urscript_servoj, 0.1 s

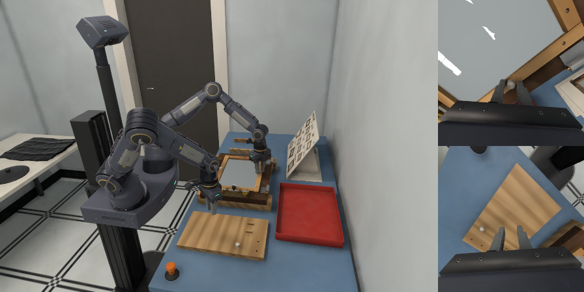R joints 2 39 21 113 -47 46 8, 412 -118 153, 0 0 -100, -70 72 0, 26. L joints 20 53 15 76 -40 54 -32, 564 301 97, 0 0 -100, 71 71 0, 26. Torso joints 596. Base. Camera 699 -1006 907, -23 86 -45, 97 23 -5
servoj([0.0384, 0.6789, 0.3585, 1.9689, -0.8220, 0.8091, 0.1481]) # right
rq_move(195) # right
servoj([0.3539, 0.9336, 0.2622, 1.3284, -0.7030, 0.9473, -0.5535]) # left
rq_move(196) # left
set_torso([0.596])
set_base([0.000, 0.000, 0.0000])

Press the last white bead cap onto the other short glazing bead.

servoj([0.3541, 0.9357, 0.2617, 1.3273, -0.7032, 0.9470, -0.5538]) # left
set_base([0.000, 0.000, -0.0002])
